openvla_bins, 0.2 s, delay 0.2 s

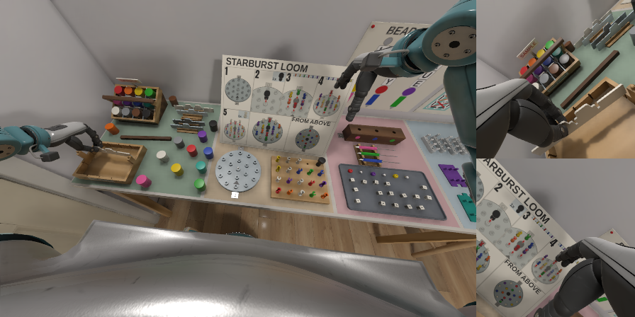R 268 -149 398, 0 50 87, 11 -86 49, 96, tips 15 -12 123, 21 106 124, 4 106 125. L -485 -40 543, 1 45 90, -11 89 -44, 1, tips 15 -38 124, 21 -53 126, 4 -55 125. Base. Camera 532, 0 -50 -87

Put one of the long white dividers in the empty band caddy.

128 128 128 128 128 128 255 128 128 128 128 128 128 128 128 128 129 128 130 130 126 125 0 128 128 128 128 128 128 128 128 128 128 128 128
